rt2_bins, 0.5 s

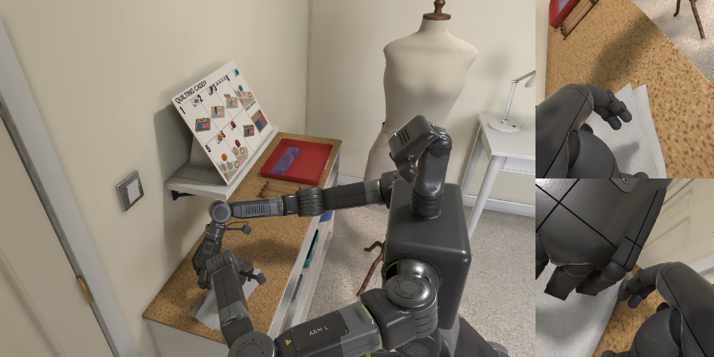R 599 73 61, 8 0 -100, -2 100 0, 57, tips 15 11 124, 24 83 125, 6 83 125, -10 40 66, -21 39 60. L 490 73 61, 9 0 -100, -2 100 0, 58, tips 15 -10 124, 24 -83 125, 6 -83 125, -10 -40 66, -21 -39 59. Base. Camera 132 749 961, 30 -78 -55, -94 -34 -3

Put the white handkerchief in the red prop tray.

0 126 129 100 128 135 128 103 128 128 128 128 128 128 128 128 128 128 128 128 128 128 128 129 128 101 128 143 109 102 128 128 128 128 128 128 128 128 128 128 128 128 128 128 128 128 128 128
